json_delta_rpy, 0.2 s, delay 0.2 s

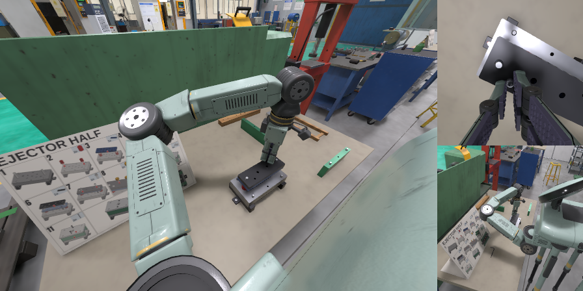R 413 -392 131, 0 0 -100, -44 90 0, 8. Base. Camera 224 -48 504, 61 -42 -67, -57 -82 0

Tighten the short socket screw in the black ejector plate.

{"arm": {"position": {"x": -0.7, "y": -1.9, "z": -0.1}, "rotation": {"roll": 0.1, "pitch": 0.0, "yaw": -23.6}, "grip": 0.05}}
